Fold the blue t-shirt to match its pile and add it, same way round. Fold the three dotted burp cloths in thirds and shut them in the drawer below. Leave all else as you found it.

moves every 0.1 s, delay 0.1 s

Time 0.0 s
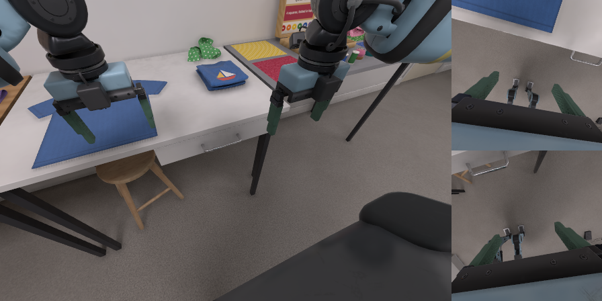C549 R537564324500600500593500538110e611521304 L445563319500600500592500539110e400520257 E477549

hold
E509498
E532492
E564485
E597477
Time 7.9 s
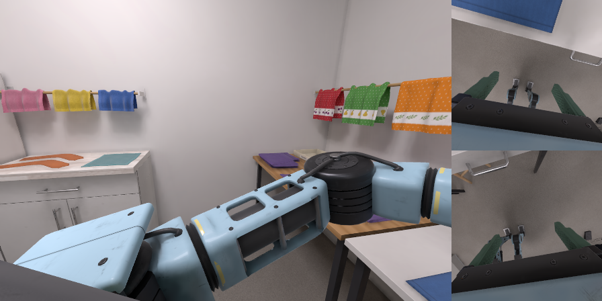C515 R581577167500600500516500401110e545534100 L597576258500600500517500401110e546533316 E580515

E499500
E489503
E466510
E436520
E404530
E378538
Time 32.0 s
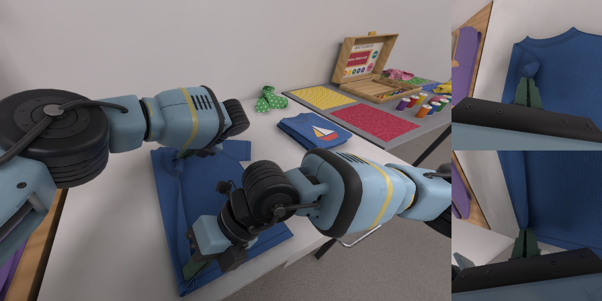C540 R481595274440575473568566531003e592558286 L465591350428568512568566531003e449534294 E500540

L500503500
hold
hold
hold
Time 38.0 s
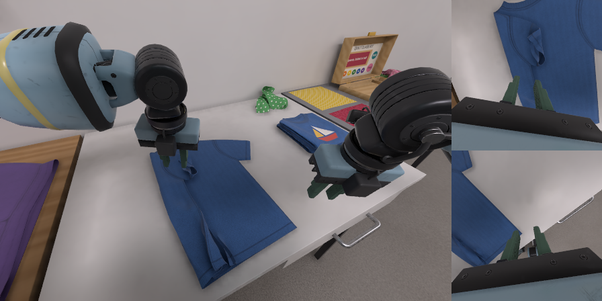C540 R553576306497598522599505489029e626530261 L468572322491598516599510497030e400518284 E500540

R545495520506514496500 L487495468493510497500
R544495519506514496500 L487495469493509497500
R542496518506513496500 L488496471493509497500
R536496516505511497500 L490496475494508497500
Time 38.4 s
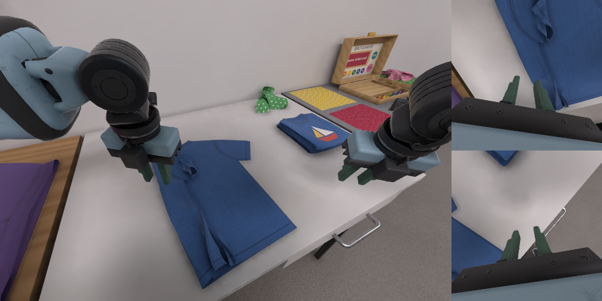C540 R573574314509595530595501468029e632532253 L462570308497600507598504482030e390520278 E500540

R529497512504509497500 L492496480495506498500
R519498508503506498500 L494498486496504499500
R512499505501503499500 L496499492498503500500
R505499503500501499500 L499499496499501500500
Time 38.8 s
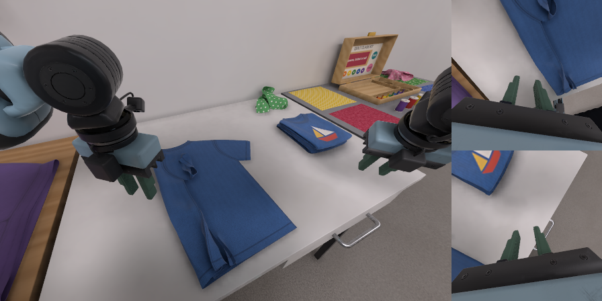C540 R584573319516593533590500457029e634533250 L459569300500600501596500473030e386521275 E500540

hold
R500500500
hold
hold
B500498503
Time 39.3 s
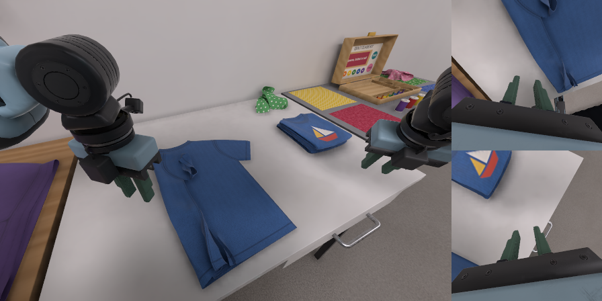C540 R585573319516593533590499457029e634533250 L459569300500600500596500473030e386521275 E500540

B500494509
B500490516
B500486523
B501483528
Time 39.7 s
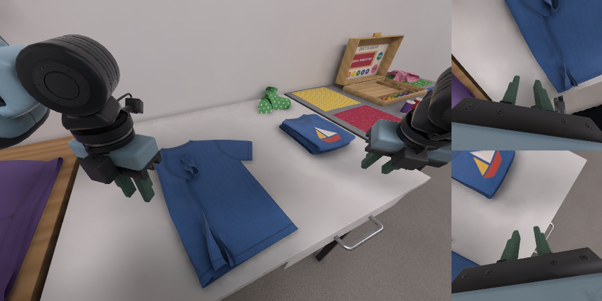C540 R585573319516593533590499457029e634533252 L459569300500600500596500473030e386521274 E500540

B501479534
B501476539
B501473544
L500500500 B501470548
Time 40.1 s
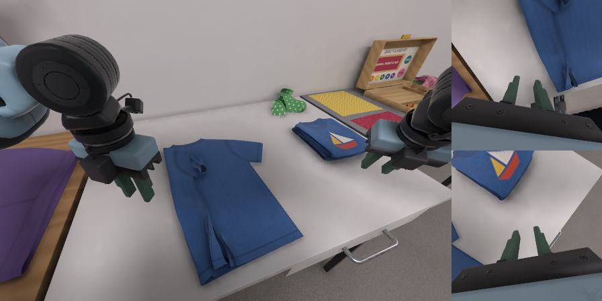C540 R585573319517593533590499457029e634532250 L459569300500600500596500473030e386521275 E500540

B502468552
B502466556
B502464558
B502463560
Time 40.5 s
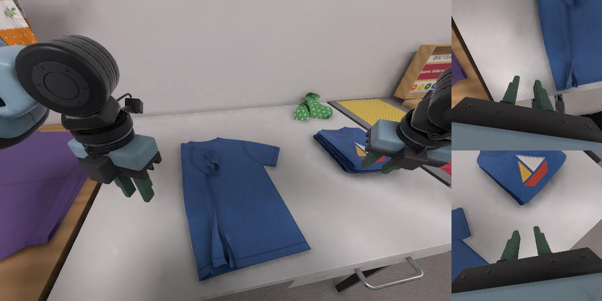C540 R585573319516593533590499457029e634533250 L459569300500600500596500473030e386521275 E500540

B502463561
B502463561
B502463560
B502463559
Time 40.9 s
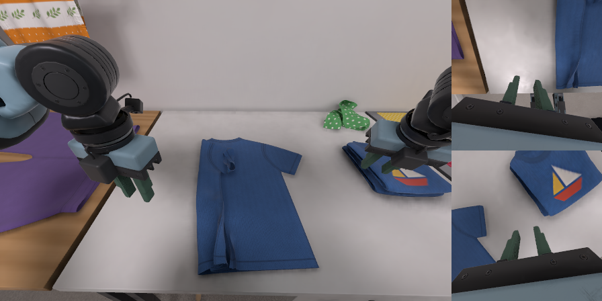C540 R585573319516593533590499457029e634532253 L459569300500600500596500473030e386521273 E500540

B502464558
B502466556
B502468553
B502470549
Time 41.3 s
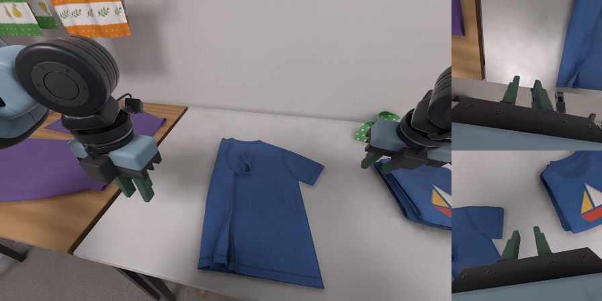C540 R585573320516593533590499457029e633533250 L459569300500600500596500473030e385521275 E500540

B502473545
B501476540
B500479535
B500482529
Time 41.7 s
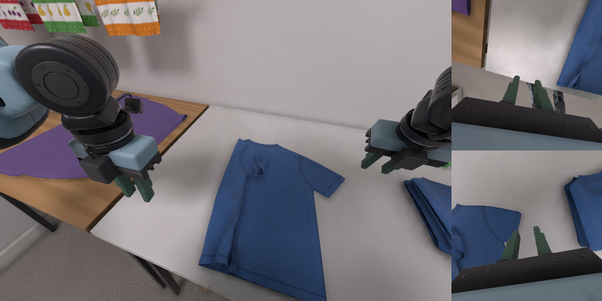C540 R585573319516593533590499457029e634532252 L459569300500600500596500473030e385521274 E500540

B501486523
B501490517
B500493510
hold
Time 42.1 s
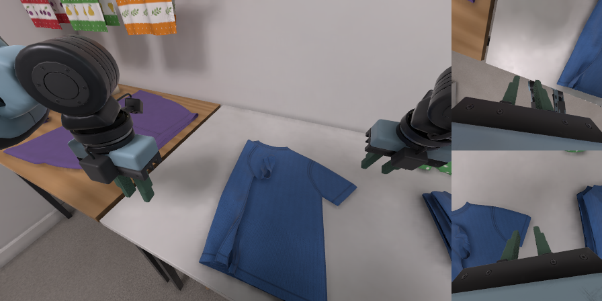C540 R585573319516593533590499457029e634532250 L459569300500600500596500473030e385521275 E500540

hold
hold
hold
hold
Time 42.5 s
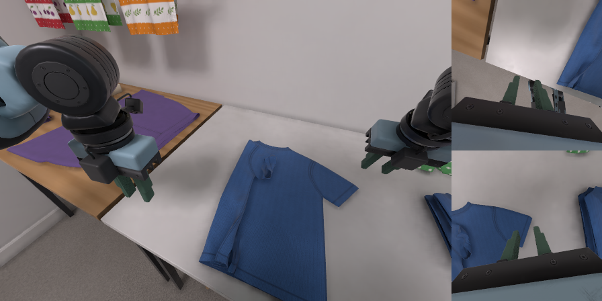C540 R585573319516593533590499457029e634532250 L459569300500600500596500473030e386521275 E500540

hold
Le500506502
Le500515505
Le502523508
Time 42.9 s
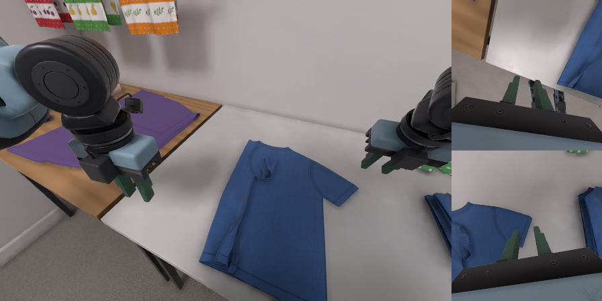C540 R585572319516593533590499457029e634532250 L459569300500600500596500473030e386524276 E500540

Le502526509
Le504526508
Le506526508
Le506526507
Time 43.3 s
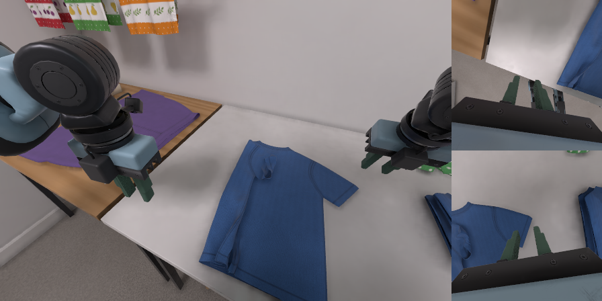C540 R585572319516593533590499457029e634532250 L459569300500600500596500473030e386532279 E500540

Le508526507
Le509527507
R500500500500500500497 L501500500500500500497e509522506
L503500499e509513505
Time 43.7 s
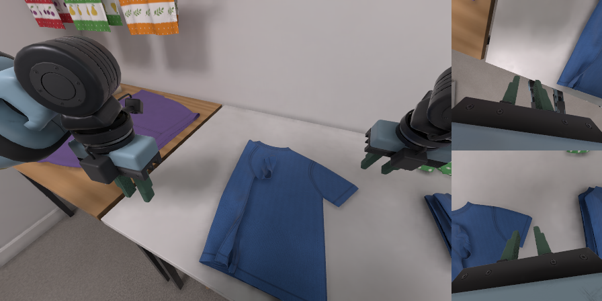C540 R585573319516593533590499457029e634533250 L459569300500600500596500473030e390546282 E500540

L507500497e509504505
R500500501 L515500493500501501500e511498507
L524501489
R501502501500499500500 L533502485500501500500
